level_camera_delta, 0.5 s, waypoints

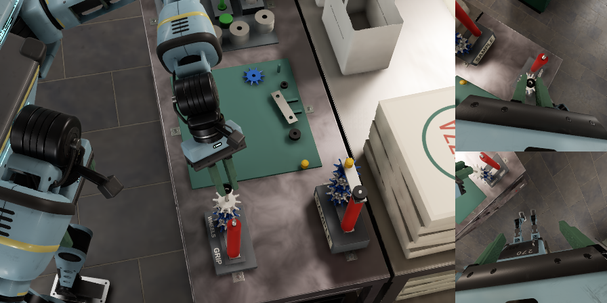R -232 931 461, 0 100 0, -21 0 -98, 110. L 4 1150 614, 27 84 -46, -87 0 -50, 18. Base. Camera 1334, 0 86 52, 100 0 0

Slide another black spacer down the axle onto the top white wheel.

R500500500499500500500 L499509501499501501482 B500500500
